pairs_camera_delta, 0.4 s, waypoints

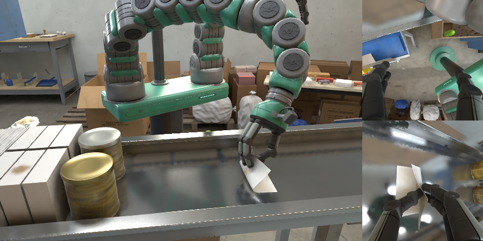R 164 95 607, -42 91 -4, -87 -41 -26, 0, tips 0 -7 145, 12 6 147, -12 6 147. L 294 -304 782, 2 92 40, -98 -5 17, 126, tips 0 75 145, 12 -74 147, -12 -74 147. Camera 374, -2 -92 -40

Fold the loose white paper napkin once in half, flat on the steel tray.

R: position x=+15 y=+16 z=+7 rotation rx=-1.8 ry=-5.3 rz=+12.5 thumb thumb_x=+0 thumb_y=+2 thumb_z=-1 index index_x=+0 index_y=-2 index_z=-1 middle middle_x=+0 middle_y=+0 middle_z=+0 | L: position x=+0 y=+0 z=+0 rotation rx=+0.0 ry=+0.0 rz=+0.1
